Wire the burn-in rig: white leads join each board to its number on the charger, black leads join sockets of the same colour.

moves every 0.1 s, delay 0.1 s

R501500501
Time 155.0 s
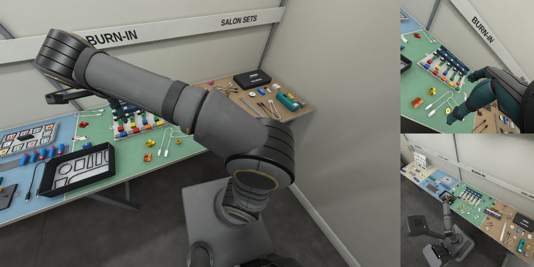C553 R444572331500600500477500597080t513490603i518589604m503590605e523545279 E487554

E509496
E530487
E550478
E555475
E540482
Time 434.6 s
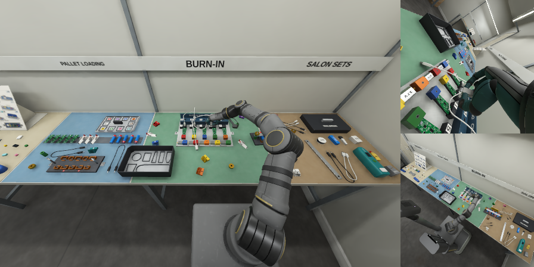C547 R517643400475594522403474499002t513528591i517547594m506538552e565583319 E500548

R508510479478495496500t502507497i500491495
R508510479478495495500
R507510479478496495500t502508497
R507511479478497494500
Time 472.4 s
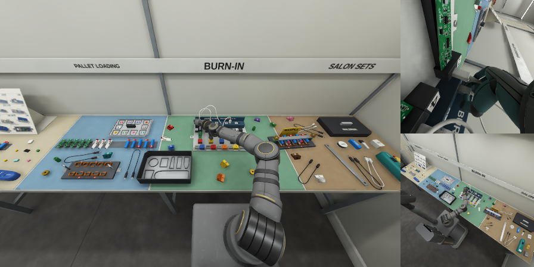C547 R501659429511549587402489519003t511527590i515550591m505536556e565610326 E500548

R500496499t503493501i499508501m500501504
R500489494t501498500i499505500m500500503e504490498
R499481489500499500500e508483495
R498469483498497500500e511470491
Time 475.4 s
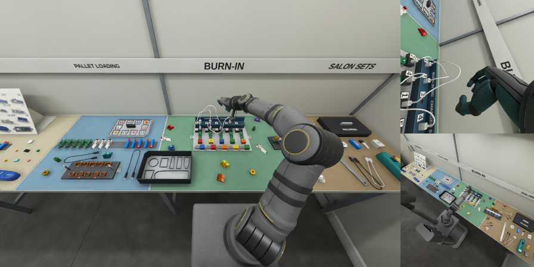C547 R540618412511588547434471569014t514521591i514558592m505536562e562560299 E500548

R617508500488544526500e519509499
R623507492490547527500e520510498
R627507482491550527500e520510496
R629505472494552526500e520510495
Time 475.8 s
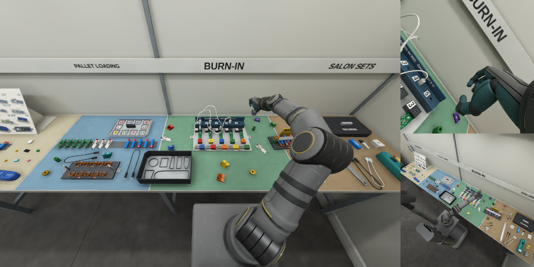C547 R581621411501596530491471595014t514521591i514558592m505536562e569563299 E500548

R628504461496553525500e520510494
R625502452499554524500e519510493
R620500444501554521500e518509493
R613498438504554518500e517509492
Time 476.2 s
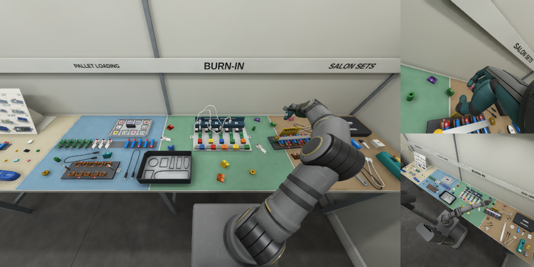C547 R626623397489595528558483580014t514521591i514558592m505536562e576567297 E500548

R604495433505552515500e516508491
R593493430507549512500e515508491
R583491430508546509500e513508491
R572490433508543506500e512507492
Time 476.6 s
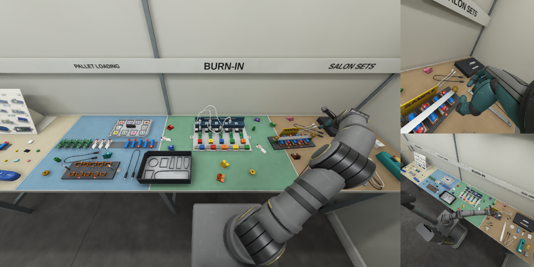C547 R663621373493591541595494529014t514521591i514558592m505536562e582571294 E500548

R561489437508538504500e510506493
R549489444508533502500e508504493
R539490452507527501500
R529491463505521500500
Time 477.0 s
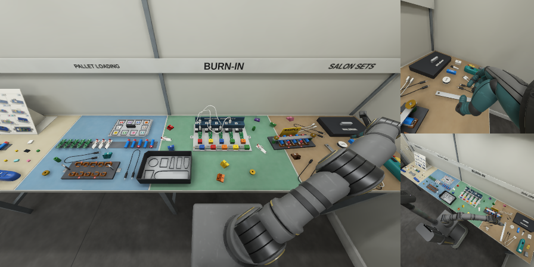C547 R685617351509586550599499484014t514521591i514558592m505536562e586573291 E500548

R520493473504515499500
R511496484502509499500
R505498493
hold
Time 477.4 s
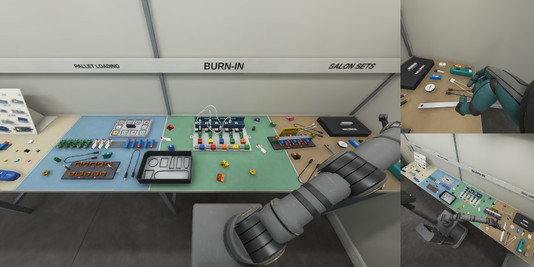C547 R692615342518584551594500466014t514521591i514558592m505536562e588574290 E500548

hold
R499500501500500500500
hold
B500499500
R500499500 B501492500
B502479500
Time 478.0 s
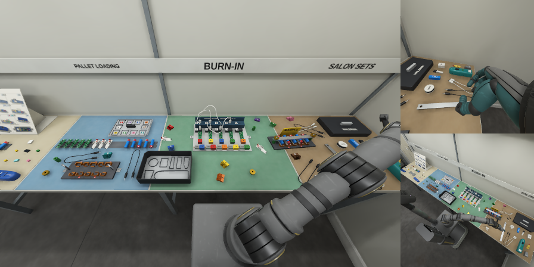C547 R692615342519584551594500466014t514521591i514558592m505536562e588574290 E500548

B503465500
B503453500
B504444500
B505437500
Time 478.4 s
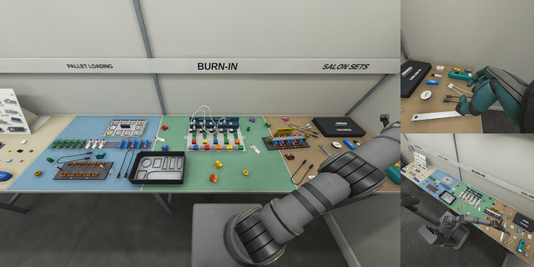C547 R693615342519584551594500466014t514521591i514558592m505536562e589574290 E500548

B505435500
B505437500
B505442500
B504450500
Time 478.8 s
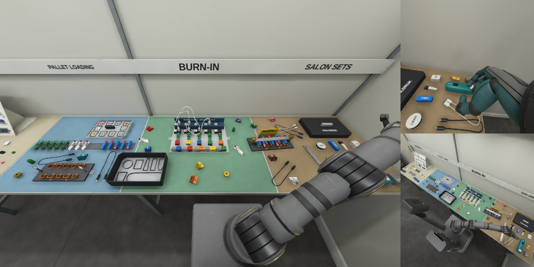C547 R692615342518584551594500466014t514521591i514558592m505536562e587574290 E500548

R498499501 B503461500
B502474500
B501488500
hold
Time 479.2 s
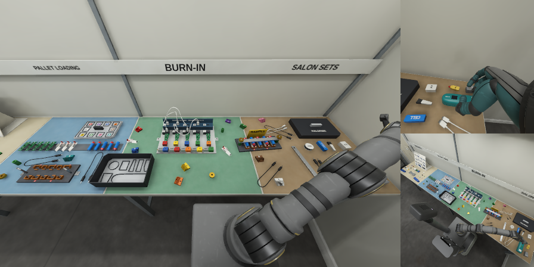C547 R692615342518584551594500466014t514521591i514558592m505536562e587574290 E500548

hold
hold
hold
hold
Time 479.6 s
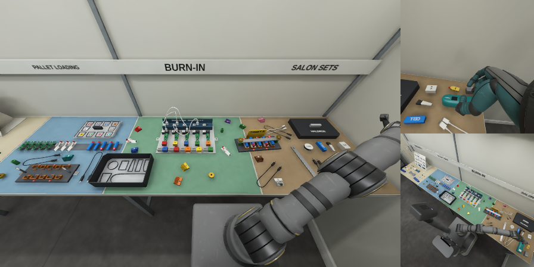C547 R692615342519584551594500466014t514521591i514558592m505536562e588574290 E500548

hold
R498509501500500501500t500497500i500502500
R497519501t499492500i499508500
R495533502501500503500t499488501i499512501
